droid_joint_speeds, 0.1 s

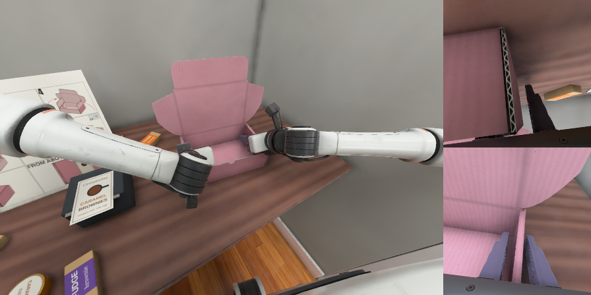R joints 83 62 -95 128 -153 61 -103, 559 -214 27, 81 10 -57, 13 -99 0, 30. L joints 107 7 -116 114 -134 87 -57, 526 26 27, 81 11 -58, -13 99 1, 30. Torso joints 213. Base. Head -13 43. Camera 151 -18 387, 71 -16 -68, -22 -97 0

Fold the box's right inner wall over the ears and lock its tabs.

[-0.01, -0.02, -0.07, -0.01, -0.09, -0.02, 0.07, 0.77, -0.06, -0.01, -0.02, 0.00, -0.06, 0.02, 0.03, 0.77, 0.054, 0.000, 0.000, 0.00, 0.00, 0.00]
